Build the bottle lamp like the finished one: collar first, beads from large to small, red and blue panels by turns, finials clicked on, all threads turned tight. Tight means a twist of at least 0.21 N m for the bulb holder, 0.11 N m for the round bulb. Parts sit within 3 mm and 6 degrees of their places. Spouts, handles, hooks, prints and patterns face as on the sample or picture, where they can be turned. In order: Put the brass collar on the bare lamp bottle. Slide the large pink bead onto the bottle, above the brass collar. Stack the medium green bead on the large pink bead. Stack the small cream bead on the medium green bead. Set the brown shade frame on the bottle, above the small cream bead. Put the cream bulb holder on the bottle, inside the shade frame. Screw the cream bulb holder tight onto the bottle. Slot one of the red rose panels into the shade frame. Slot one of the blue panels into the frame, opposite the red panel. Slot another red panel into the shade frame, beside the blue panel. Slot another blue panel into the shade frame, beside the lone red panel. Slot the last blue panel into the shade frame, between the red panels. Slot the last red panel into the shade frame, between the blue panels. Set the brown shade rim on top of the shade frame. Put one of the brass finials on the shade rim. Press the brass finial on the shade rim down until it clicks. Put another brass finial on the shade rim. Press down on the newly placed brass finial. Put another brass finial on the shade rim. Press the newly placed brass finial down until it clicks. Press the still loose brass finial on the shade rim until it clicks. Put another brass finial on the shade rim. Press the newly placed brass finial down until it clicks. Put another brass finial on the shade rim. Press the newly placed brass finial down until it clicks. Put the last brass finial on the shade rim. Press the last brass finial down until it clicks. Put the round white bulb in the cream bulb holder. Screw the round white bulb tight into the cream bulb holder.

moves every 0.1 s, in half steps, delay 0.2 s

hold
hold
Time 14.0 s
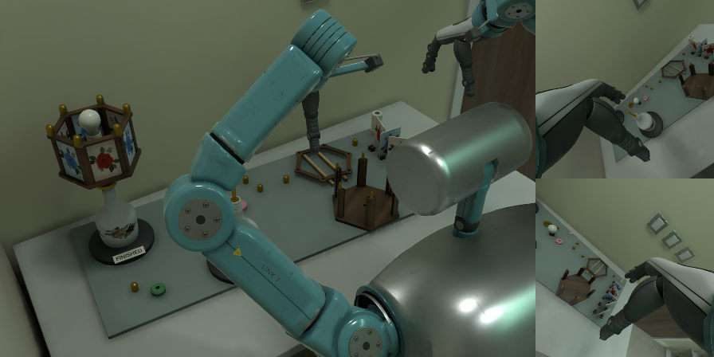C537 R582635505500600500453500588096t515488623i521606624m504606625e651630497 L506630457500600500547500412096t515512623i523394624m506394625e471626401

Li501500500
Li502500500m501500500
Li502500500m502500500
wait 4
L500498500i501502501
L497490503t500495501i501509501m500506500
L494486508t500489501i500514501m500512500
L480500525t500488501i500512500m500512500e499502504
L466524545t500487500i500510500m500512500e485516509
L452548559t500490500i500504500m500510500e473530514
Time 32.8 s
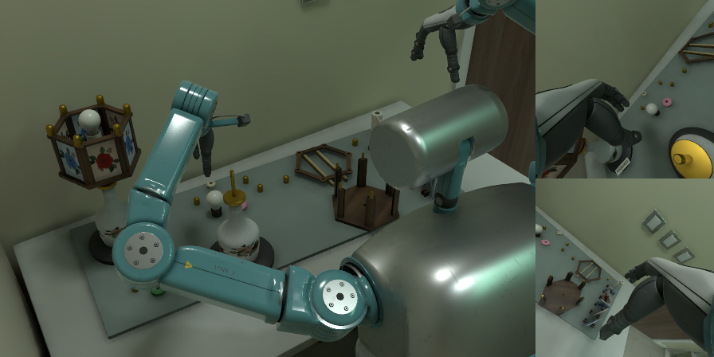C537 R579635520500600500455500589096t515488623i521606624m504606625e648630511 L461676500500600500523500403053t515487624i523419626m506419625e446660415

L529576562500536500500e503528541
L529578560503536500500e504528539
L527578556503536500500e506532541
L524578550500534500500e509532543
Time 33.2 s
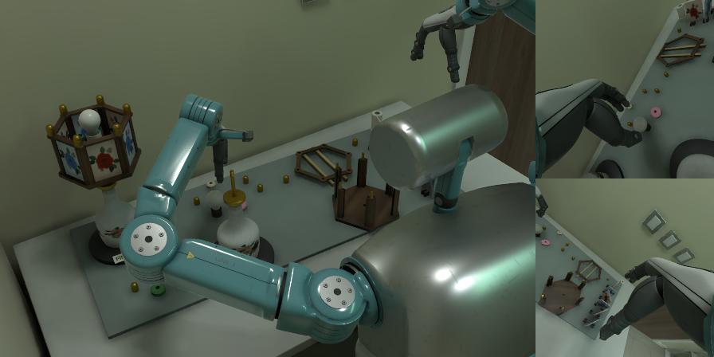C537 R579635520500600500455500589096t515488623i521606624m504606625e648630511 L468694515500600500494500400053t515487624i523419626m506418625e446665425

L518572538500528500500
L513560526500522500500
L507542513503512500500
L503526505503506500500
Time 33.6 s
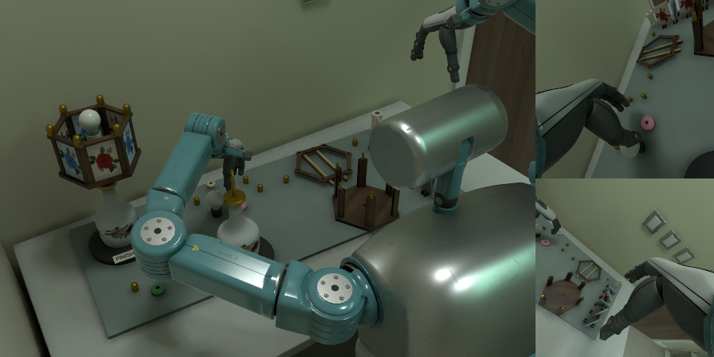C537 R579635520500600500455500589096t515488623i521606624m504606625e648630511 L472707523500600499475499403053t515487624i523419626m506418625e448672432

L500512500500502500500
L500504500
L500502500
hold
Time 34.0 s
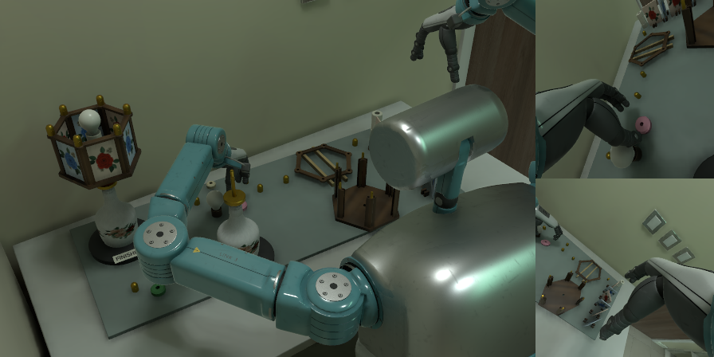C537 R579635520500600500454500589096t515488623i521606624m504606625e648630511 L473712524500600500471500404053t515487624i523419626m506418625e448674433

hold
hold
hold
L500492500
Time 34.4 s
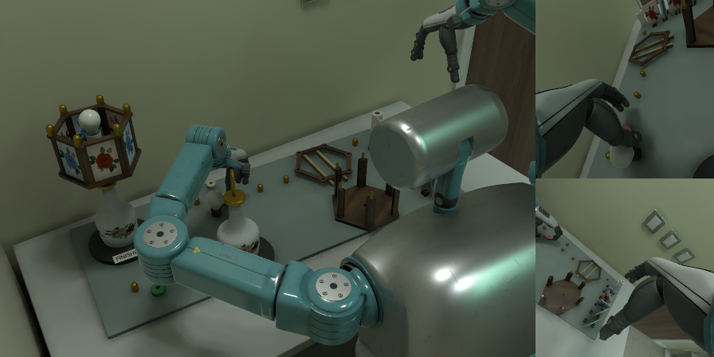C537 R579635520500600500455500589096t515488623i521606624m504606625e648630511 L473712524500600500471500404053t515487624i523419626m506418625e448674433

L500482500
L502464507
L507452513
L525442523
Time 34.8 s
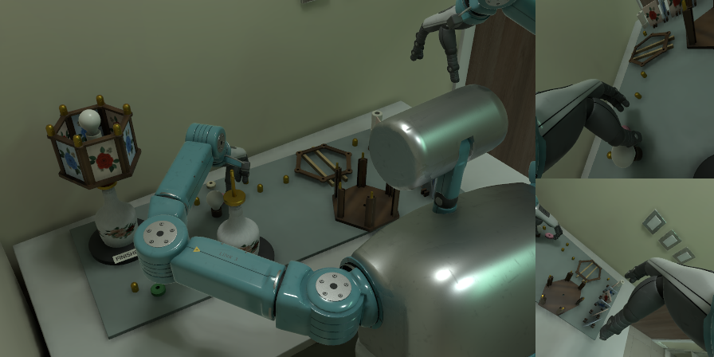C537 R579635520500600500455500589096t515488623i521606624m504606625e648630511 L472710524500600500471500404053t515487624i523419626m506418625e448673433

L544436528
L559434525
L563438520e529456534
L554446516
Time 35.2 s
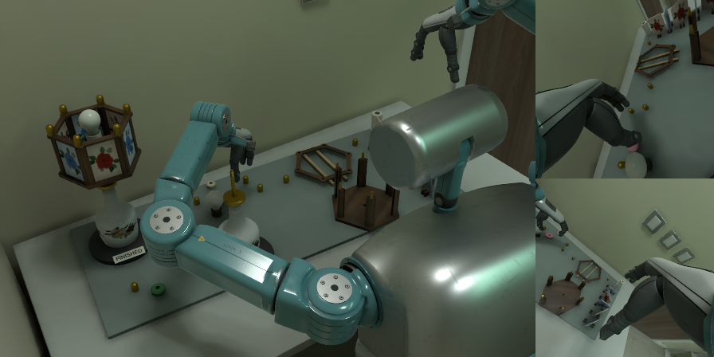C537 R579635520500600500455500589096t515488623i521606624m504606625e648630511 L481696530500600500471500404053t515487624i523419626m506418625e453666441

L541458513
L524480512
L512496510
hold
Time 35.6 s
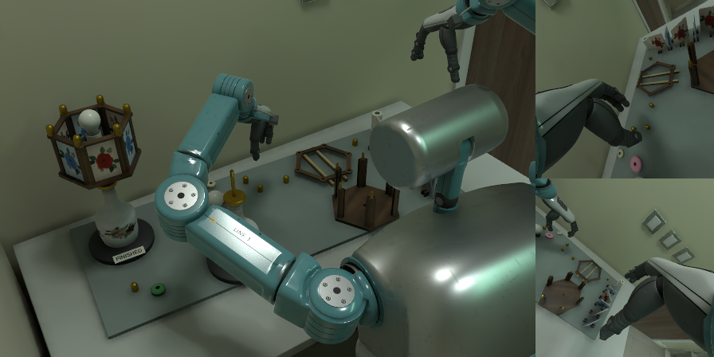C537 R579635520500600500455500589096t515488623i521606624m504606625e648630511 L489687532500600500471500404053t515487624i523419626m506418625e458660446

hold
hold
B500500504
L500502500 B500500514
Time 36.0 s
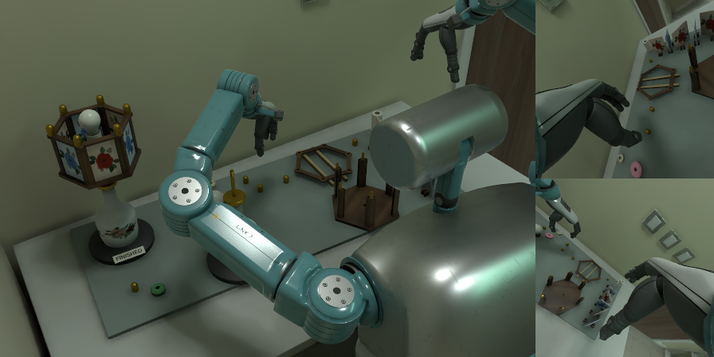C537 R579635520500600500455500589096t515488623i521606624m504606625e648630511 L490687533500600500471500404053t515487624i523419626m506418625e458660446

B500500530
B500500545
B500500556
B499500564
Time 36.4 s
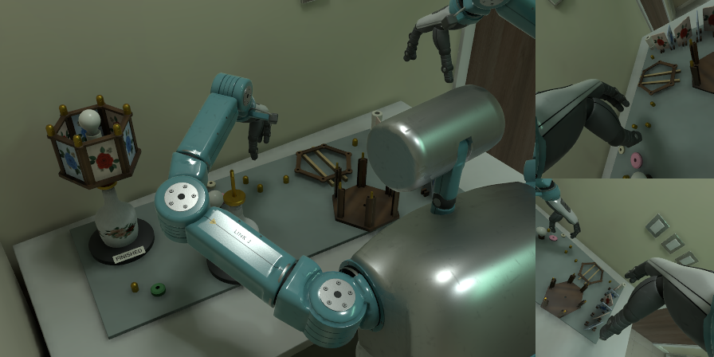C537 R569635519500600500447500585096t515488623i521606624m504606625e638630515 L480687525500600500479500402053t515487624i523419626m506418625e454660435

B499500569
B500500570
B500500567
B500500560
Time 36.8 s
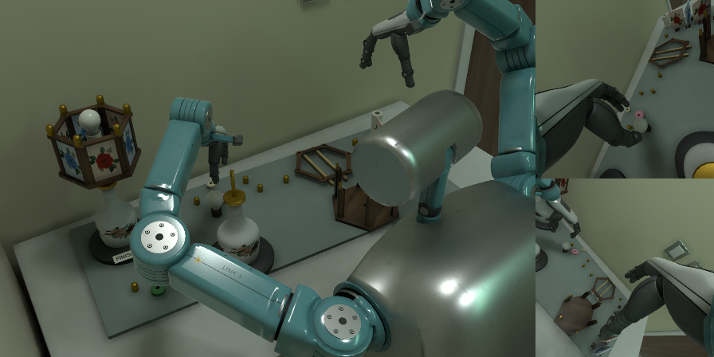C537 R548635513500600500433500574096t515488623i521606624m504606625e613630523 L459687503500600500497500400053t515487624i523419626m506418625e449660407

B500500549
B500500536
B500500521
hold
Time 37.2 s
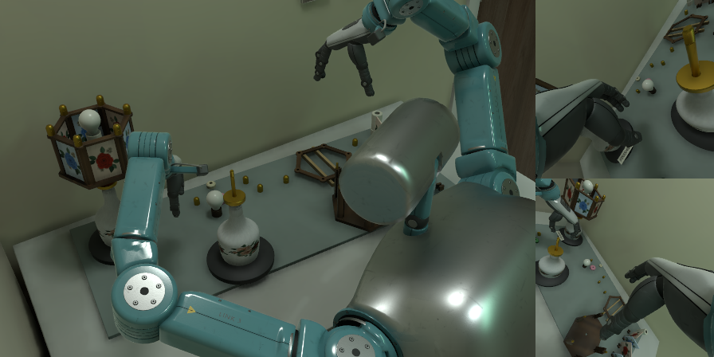C537 R528635504500600500421500562096t515488623i521606624m504606625e593630525 L442687479500600500514500401053t515487624i523419626m506418625e449660385

hold
hold
hold
hold
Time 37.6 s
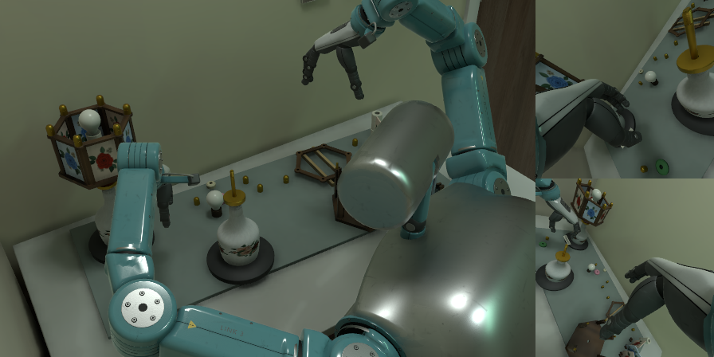C537 R526635503500600500420500560096t515488623i521606624m504606625e592630525 L441687476500600500516500401053t515487624i523419626m506418625e449660384

hold
Ri501500500
Rm501500500
Ri502500500m502500500
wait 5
R499490502t500504501i500493501m500496500
R492484504t500509501i500487501m500490500
